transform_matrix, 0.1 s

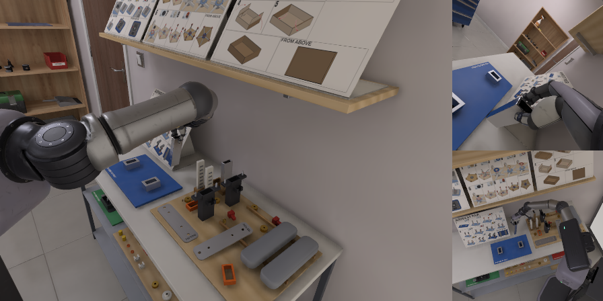R 612 -190 193, 5 23 -97, 65 73 21, 15, tips 12 24 104, 20 51 106, 5 52 105, -8 35 47. Base. Camera -299 -484 655, 88 9 -47, 13 -99 5
matrix: -0.756 0.652 0.054 0.612 0.645 0.729 0.229 -0.190 0.109 0.208 -0.972 0.193; gripper: 0.015; thumb: 0.012 0.024 0.104; index: 0.020 0.051 0.106; middle: 0.005 0.052 0.105; ring: -0.008 0.035 0.047
base: 0.000 0.000 0.000

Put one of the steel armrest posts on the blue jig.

matrix: -0.756 0.651 0.058 0.621 0.642 0.722 0.260 -0.105 0.127 0.234 -0.964 0.195; gripper: 0.000; thumb: 0.016 0.045 0.097; index: 0.018 0.039 0.102; middle: 0.004 0.043 0.101
